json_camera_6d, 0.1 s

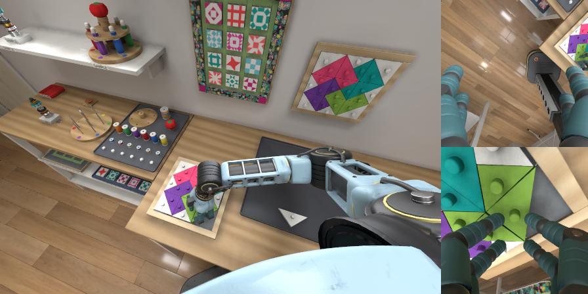R -77 227 628, -22 67 71, 47 71 -52, 21, tips 19 -19 131, 19 19 131, -19 19 131, -19 -19 131. L -515 -58 210, 0 62 79, 93 -28 22, 112, tips 19 66 131, 19 -66 131, -19 -66 131, -19 66 131. Base. Head -21 52. Camera 684, 0 -61 -79
{"right": {"position": [-0.077, 0.227, 0.628], "rotation": [0.853, -0.223, 0.472, 0.475, 0.708, -0.523], "gripper": 0.021, "thumb": [0.019, -0.019, 0.131], "index": [0.019, 0.019, 0.131], "middle": [-0.019, 0.019, 0.131], "ring": [-0.019, -0.019, 0.131]}, "left": {"position": [-0.515, -0.058, 0.210], "rotation": [-0.360, -0.736, 0.574, 0.933, -0.283, 0.221], "gripper": 0.112, "thumb": [0.019, 0.066, 0.131], "index": [0.019, -0.066, 0.131], "middle": [-0.019, -0.066, 0.131], "ring": [-0.019, 0.066, 0.131]}, "base": [0.000, 0.000, 0.000], "head": [-0.368, 0.908]}

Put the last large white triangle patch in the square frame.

{"right": {"position": [-0.076, 0.220, 0.618], "rotation": [0.853, -0.223, 0.473, 0.475, 0.707, -0.523], "gripper": 0.021, "thumb": [0.019, -0.019, 0.131], "index": [0.019, 0.020, 0.131], "middle": [-0.019, 0.019, 0.131], "ring": [-0.019, -0.018, 0.131]}, "left": {"position": [-0.515, -0.058, 0.210], "rotation": [-0.360, -0.736, 0.573, 0.933, -0.283, 0.222], "gripper": 0.112, "thumb": [0.019, 0.066, 0.131], "index": [0.019, -0.066, 0.131], "middle": [-0.019, -0.066, 0.131], "ring": [-0.019, 0.066, 0.131]}, "base": [0.000, 0.000, 0.000], "head": [-0.368, 0.908]}
